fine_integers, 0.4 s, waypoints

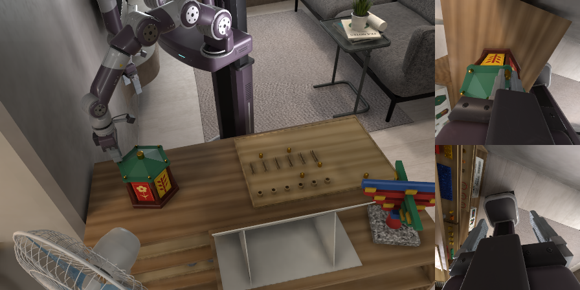R 329 -117 170, 0 0 -100, 0 -100 0, 94. L 590 251 185, 0 0 -100, -41 -91 0, 15. Base. Camera 769 1152 996, -40 -60 -70, -77 63 -10
32893,-11729,17005,31370,6,29,9400,58965,25117,18456,-30674,6615,47,1466,0,0,0

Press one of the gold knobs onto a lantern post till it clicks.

32911,-11720,16993,31359,8,19,9400,59000,25146,16907,-30675,6609,33,0,-2,-5,1
